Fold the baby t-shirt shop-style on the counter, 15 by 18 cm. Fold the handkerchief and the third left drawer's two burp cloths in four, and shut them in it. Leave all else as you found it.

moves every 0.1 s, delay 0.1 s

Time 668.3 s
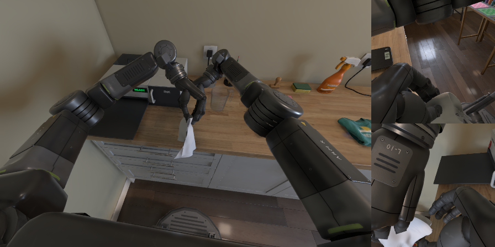C550 R503598351490568427402506520044t515517624i521576625m504576626r487577622l472579609e550561309 L502588328491582443401497512000t514463624i523449625m504449626r488453621l472451609e421570320 E508550

L502499498
L503499498
hold
hold
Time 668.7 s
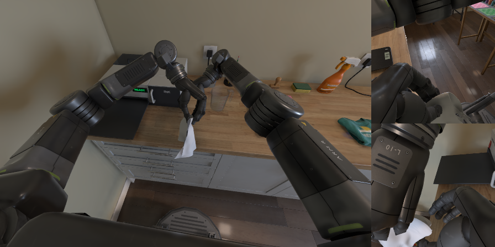C550 R503598351490568428402506520044t515517624i521576625m504576626r487577622l472579609e550561309 L503588328491581443401497512000t514463624i523449625m504449626r488453621l472451609e421570320 E508550

hold
hold
hold
hold
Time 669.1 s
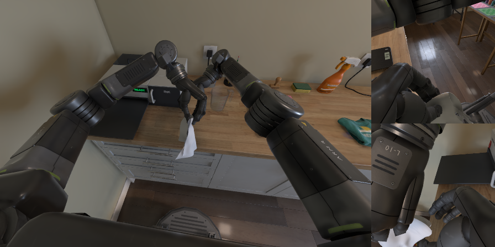C550 R503598351490568428402506520044t515517624i521576625m504576626r487577622l472579609e550561309 L503588328491582443401497512000t514463624i523449625m504449626r488453621l472451609e421570320 E508550

hold
hold
R501500496 L501497500
R501501495e508500501 L501496502
R501502494 L501494504
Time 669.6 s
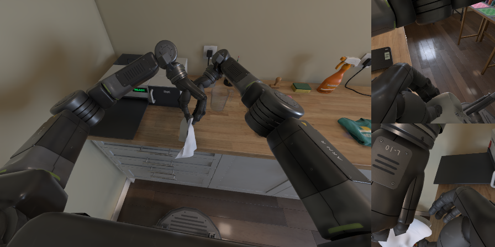C550 R502598351490568428402506520044t515517624i521576625m504576626r487577622l472579609e552562309 L503587328491582443401497512000t514463624i523449625m504449626r488453621l472451609e422570320 E508550

R501502493 L501493505
R500502491 L502492505
R500503491 L502492505
R501503493 L502493504
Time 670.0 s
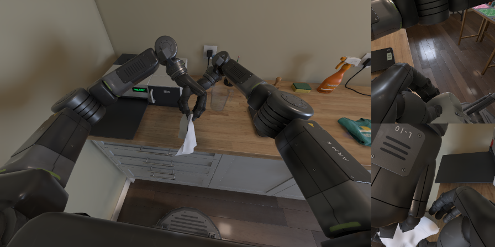C550 R502599348490568428402506520044t515517624i521576625m504576626r487577622l472579609e558563308 L503585330491581443401497512000t514463624i523449625m504449626r488453621l472451609e423568321 E508550

R501502494 L501495503
L500497501
L500498500
hold
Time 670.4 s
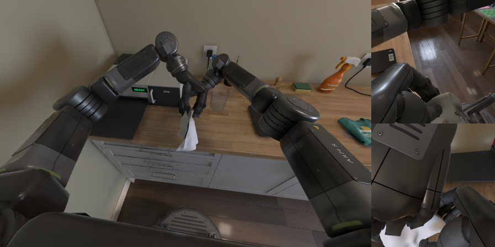C550 R502600347490568428402506520044t515517624i521576625m504576626r487577622l472579609e560564308 L503584332491581443401497512000t514463624i523449625m504449626r488453621l472451609e424567322 E508550

hold
hold
hold
hold
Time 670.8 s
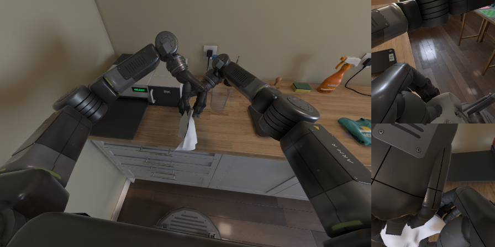C550 R502600347489568428402506520044t515517624i521576625m504576626r487577622l472579609e560564308 L503583332491582443401497512000t514463624i523449625m504449626r488453621l472451609e424567322 E508550

R501498497
hold
R502499497
hold
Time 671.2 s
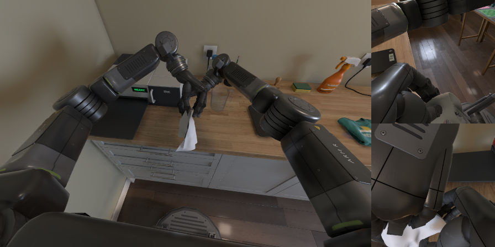C550 R502600347490568428402506520044t515517624i521576625m504576626r487577622l472579609e561564308 L503583332491582443401497512000t514463624i523449625m504449626r488453621l472451609e424567322 E508550

R501499498
hold
hold
hold
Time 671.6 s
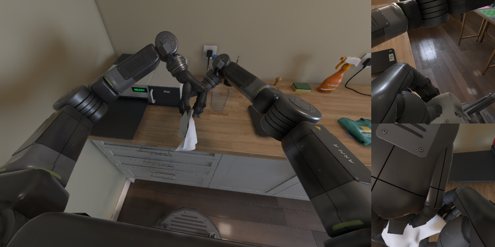C550 R503600347489568428402506520044t515517624i521576625m504576626r487577622l472579609e561565308 L503583332491582443401497512000t514463624i523449625m504449626r488453621l472451609e424567322 E508550

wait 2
Rt500504500i500496500m500496500r500496500l500496500
Rt500505500i500495500m500495500r500495500l500495500
Ri500495500m500495500r500495500l500495500
Rt500504500i500495500m500495500r500495500l500495500
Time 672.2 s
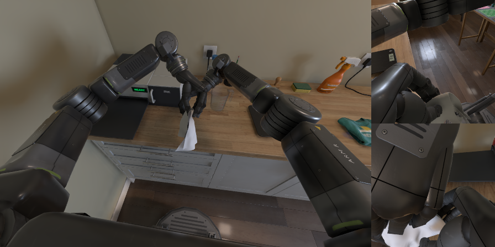C550 R503600347490568428402506520035t515522624i521572625m504572626r487572622l472574609e561565308 L503583332491582443401497512000t514463624i523449625m504449626r488453621l472451609e424567322 E508550

Rt500503500i500495500m500495500r500495500l500495500
Rt500503500i500495500m500494500r500495500l500495500
Rt500504500i500495500m500494500r500495500l500495500
Rt500504500i500495500m500494500r500495500l500495500
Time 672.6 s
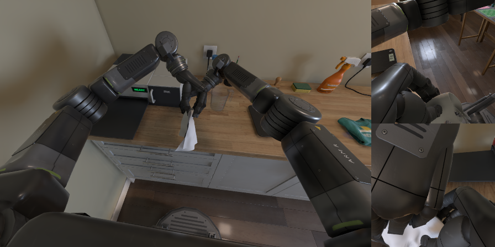C550 R503600347490568428402506520025t515525624i521566625m504565626r487566622l472568609e561565308 L503583332491582443401497512000t514463624i523449625m504449626r488453621l472451609e424567322 E508550

Rt500504500i500495500m500494500r500495500l500495500
Rt500504500i500495500m500494500r500495500l501495500
Rt500504500i500495500m500494500r500495500l501495500
Rt500504500i500495500m500494500r500495500l500495500
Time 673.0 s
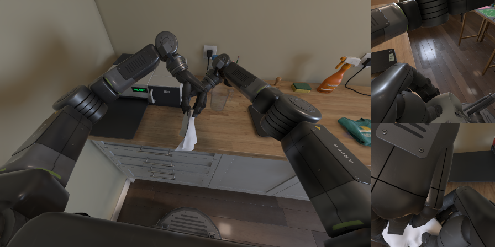C550 R503600347490568428402506520013t515530624i521559626m504557626r487560622l473561609e561565308 L503583332491582443401497512000t514463624i523449625m504449626r488453621l472451609e424567322 E508550

Rt500504500i500495500m500494500r500494500l500495500
Rt500505500i500494500m500494500r500494500l500495500
Rt500505500i500494500m500494499r500494500l500495500
Rt500505500i500494499m500495499r500494500l500495500
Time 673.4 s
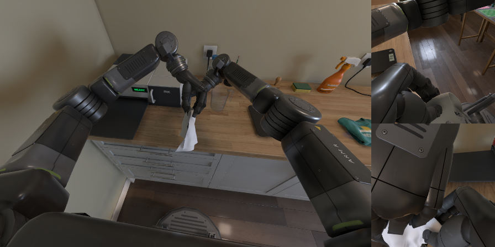C550 R503600347490568428402506520002t515535624i521553626m504550626r487552622l472555609e561565308 L503583332491582443401497512000t514463624i523449625m504449626r488453621l472451609e424567322 E508550

Rt500505500i500493498r500494500l500495500
Rt500507499l500495500
Rt500508498i499496499
Rt501517494i499491497m500494497
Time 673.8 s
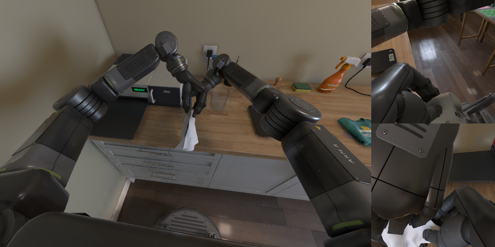C550 R503600347490568428402506520000t515535625i521551626m504549626r487547622l472549609e561565308 L503583332491582443401497512000t514463624i523449625m504449626r488453621l472451609e424567322 E508550

Rt502524491i498487495m501492496
Rt502525490i499486494m501491496
hold
hold
